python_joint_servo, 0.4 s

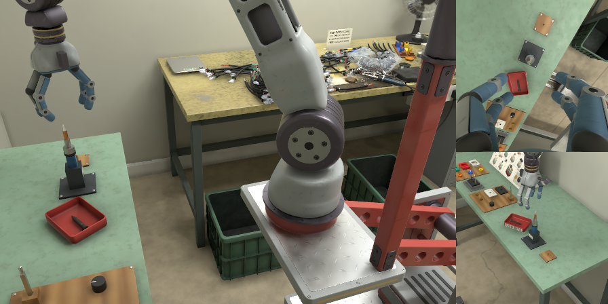R joints 32 22 96 0 62 122, 761 -288 236, 1 0 -100, -90 -43 -1, 78, tips 19 -47 147, 18 46 147, -18 42 147, -18 -42 147. Torso joints 367. Camera 665 598 613, -27 -81 -52, -95 31 0
arm.servo_j([0.557, 0.377, 1.677, 0.006, 1.085, 2.137])
arm.gripper.move(0.078)
arm.move_thumb(0.019, -0.047, 0.147)
arm.move_index(0.018, 0.046, 0.147)
arm.move_middle(-0.018, 0.042, 0.147)
arm.move_ring(-0.018, -0.042, 0.147)
torso.move(0.367)

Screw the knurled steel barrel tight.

arm.servo_j([0.555, 0.245, 1.796, 0.006, 1.101, 2.139])
arm.gripper.move(0.112)
arm.move_thumb(0.019, -0.065, 0.147)
arm.move_index(0.018, 0.065, 0.147)
arm.move_middle(-0.018, 0.061, 0.147)
arm.move_ring(-0.018, -0.061, 0.147)
